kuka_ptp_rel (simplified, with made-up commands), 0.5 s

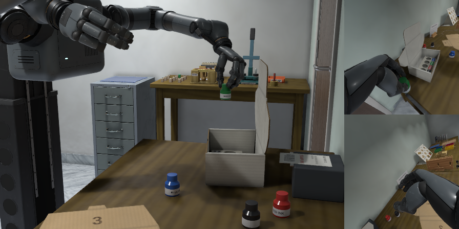R joints -28 66 49 143 -133 65 -64, 471 -335 1163, 80 38 -46, 43 -90 1, 40, tips 16 18 124, 26 75 124, 6 75 124, -13 40 67. L joints 11 93 -17 127 97 -37 22, 512 239 998, -8 -40 -91, -94 34 -7, 16, tips 17 -29 123, 25 -63 125, 6 -62 124, -14 -43 56. Torso joints 655. Base. Camera 869 -1021 1192, -39 89 -22, 92 40 -1

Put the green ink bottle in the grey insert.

R: PTP_REL {A1 -0.31, A2 -0.42, A3 0.41, A4 0.25, A5 0.14, A6 -0.06, A7 -0.25}
R: GRIP(40.3)
L: PTP_REL {A1 16.08, A2 -21.54, A3 -18.82, A4 -0.20, A5 -33.80, A6 -9.02, A7 25.09}
L: GRIP(1.6)
